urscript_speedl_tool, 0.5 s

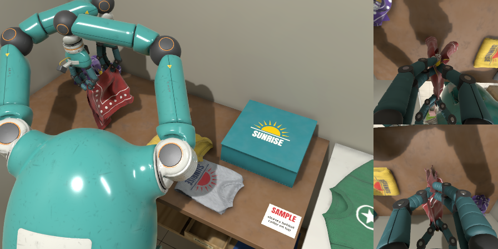R -339 683 942, 5 100 7, -88 1 47, 0, tips 0 -13 145, 12 2 145, -12 1 147. L -279 683 1051, -4 100 -9, 87 -1 -49, 0, tips 0 9 146, 12 -5 146, -12 -3 148. Base. Camera 897, 0 68 74, 100 0 0

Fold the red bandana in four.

speedl(in_tool([0.000, 0.000, -0.002, 0.00, 0.00, 0.00]), a=5) # right
rq_move(255) # right
set_thumb([0.000, 0.000, 0.000]) # right
set_index([0.000, 0.000, 0.000]) # right
set_middle([0.000, 0.000, 0.000]) # right
speedl(in_tool([0.000, 0.002, -0.002, 0.00, 0.00, 0.00]), a=5) # left
rq_move(255) # left
set_thumb([0.000, 0.000, 0.000]) # left
set_index([0.000, 0.000, 0.000]) # left
set_middle([0.000, 0.000, 0.000]) # left
set_base([0.000, 0.000, 0.000])
